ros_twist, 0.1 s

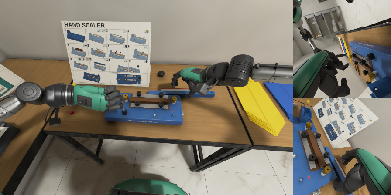R 499 -105 107, 9 10 -99, 76 64 13, 55, tips 15 12 124, 24 82 125, 7 82 125, -10 40 66, -22 40 59. L 423 135 155, 78 -45 -42, 51 86 3, 19, tips 17 -23 107, 17 -70 108, 6 -43 74, -10 -40 66, -21 -39 59. Base. Head 4 43. Camera 151 6 494, 61 6 -79, 8 -100 -1

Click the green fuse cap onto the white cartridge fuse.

right_twist: {linear: {x: 0.066, y: -0.030, z: -0.022}, angular: {x: -0.15, y: 0.22, z: -0.61}}
right_gripper: {position: 0.056}
right_thumb: {thumb_x: 0.000, thumb_y: 0.000, thumb_z: 0.000}
right_index: {index_x: 0.000, index_y: 0.000, index_z: 0.000}
right_middle: {middle_x: 0.000, middle_y: 0.000, middle_z: 0.000}
right_ring: {ring_x: 0.000, ring_y: 0.000, ring_z: 0.000}
right_little: {little_x: 0.000, little_y: 0.000, little_z: 0.000}
left_twist: {linear: {x: 0.030, y: 0.063, z: 0.004}, angular: {x: 0.28, y: 0.59, z: 0.38}}
left_gripper: {position: 0.019}
left_thumb: {thumb_x: 0.000, thumb_y: 0.000, thumb_z: 0.000}
left_index: {index_x: 0.000, index_y: 0.000, index_z: 0.000}
left_middle: {middle_x: 0.000, middle_y: 0.000, middle_z: 0.000}
left_ring: {ring_x: 0.000, ring_y: 0.000, ring_z: 0.000}
left_little: {little_x: 0.000, little_y: 0.000, little_z: 0.000}
cmd_vel: {linear: {x: 0.000, y: 0.000}, angular: {z: 0.00}}
head: {pan: 0.00, tilt: 0.00}
